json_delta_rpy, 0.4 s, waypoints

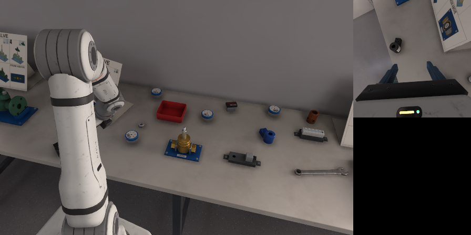R 416 302 141, -1 57 -82, 98 -14 -11, 79. Base. Camera -113 -298 849, 68 30 -67, 41 -91 1

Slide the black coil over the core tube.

{"arm": {"position": {"x": -78.6, "y": 117.1, "z": -64.6}, "rotation": {"roll": 2.9, "pitch": -7.3, "yaw": 16.2}}, "base": {"forward": 0.2, "left": 0.0, "turn_left": 0.0}}
